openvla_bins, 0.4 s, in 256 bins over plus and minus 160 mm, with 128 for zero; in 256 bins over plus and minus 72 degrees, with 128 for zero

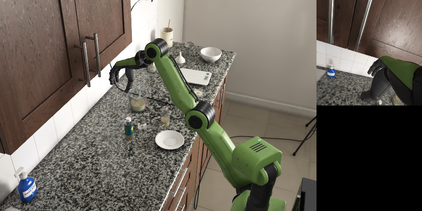R -147 -77 1360, -26 84 47, -78 -47 41, 57, tips 15 11 124, 21 82 126, 4 84 125, -12 84 122. Camera 1202, 1 -82 -57

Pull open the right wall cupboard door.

118 98 94 111 129 165 88 128 131 128 128 121 128 128 121 128 128 121 128
